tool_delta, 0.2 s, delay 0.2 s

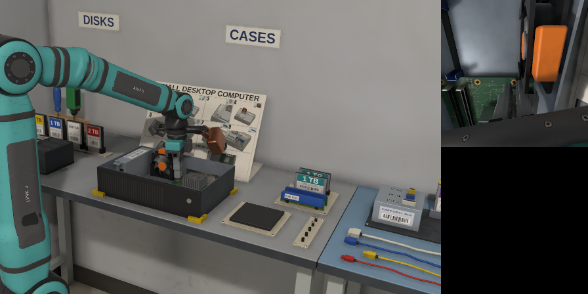R -106 593 1450, 5 100 -1, 20 0 98, 8. Base. Camera 1430, 2 32 95, 100 -5 0

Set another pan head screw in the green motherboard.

R501501509500500500492 B500500500
